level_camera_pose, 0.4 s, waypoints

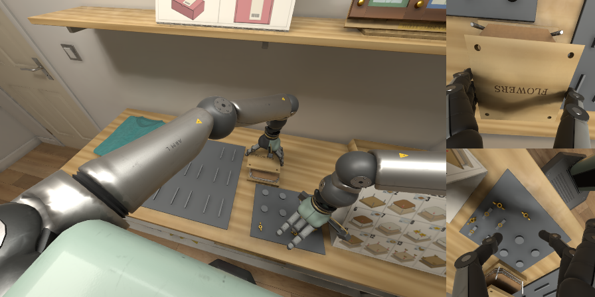R 275 590 180, 1 100 0, -81 1 -59, 63, tips 0 -41 145, 23 102 129, 0 39 147, -23 101 131. L 198 616 481, 0 100 0, -97 0 24, 126, tips 0 84 140, 23 -81 142, 0 -81 142, -23 -81 142. Base. Head 19 49. Camera 691, 0 75 66, 100 0 0
R569647295501600500419501441063t500500500i500500500m500500500r500500500 L549654370500600500403500524126t500500500i500500500m500500500r500500500 B500500500 E500500

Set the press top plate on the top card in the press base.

Ri500500501r500503497 L553654369500600500403500524126t500484507i500510504m500512505r500506502
